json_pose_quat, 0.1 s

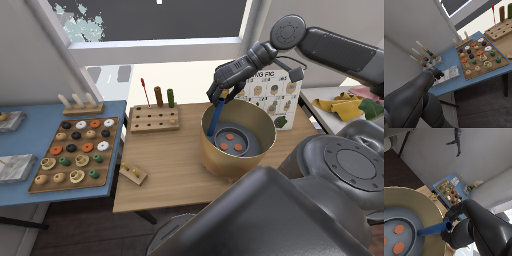R 303 -338 330, 15 6 -99, 33 94 11, 16, tips 15 32 124, 23 64 125, 7 63 125, -10 43 56, -22 42 51. L 371 402 339, 0 0 -100, -97 26 0, 96, tips 14 31 112, 21 -124 112, 4 -125 113, -13 -125 110, -29 -121 89. Base. Head -36 52. Camera 63 -44 676, 48 -36 -80, -59 -81 2
{"right": {"position": [0.303, -0.338, 0.330], "rotation": [0.071, 0.172, 0.982, 0.044], "gripper": 0.016, "thumb": [0.015, 0.032, 0.124], "index": [0.023, 0.064, 0.125], "middle": [0.007, 0.063, 0.125], "ring": [-0.010, 0.043, 0.056], "little": [-0.022, 0.042, 0.051]}, "left": {"position": [0.371, 0.402, 0.339], "rotation": [0.002, 0.610, -0.792, 0.000], "gripper": 0.096, "thumb": [0.014, 0.031, 0.112], "index": [0.021, -0.124, 0.112], "middle": [0.004, -0.125, 0.113], "ring": [-0.013, -0.125, 0.110], "little": [-0.029, -0.121, 0.089]}, "base": [0.000, 0.000, 0.000], "head": [-0.629, 0.904]}

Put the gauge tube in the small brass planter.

{"right": {"position": [0.304, -0.333, 0.326], "rotation": [0.070, 0.171, 0.982, 0.030], "gripper": 0.001, "thumb": [0.017, 0.054, 0.116], "index": [0.022, 0.051, 0.121], "middle": [0.006, 0.052, 0.120], "ring": [-0.011, 0.042, 0.056], "little": [-0.021, 0.041, 0.051]}, "left": {"thumb": [0.015, 0.031, 0.112], "index": [0.021, -0.124, 0.111], "little": [-0.029, -0.121, 0.088]}, "head": [-0.627, 0.903]}
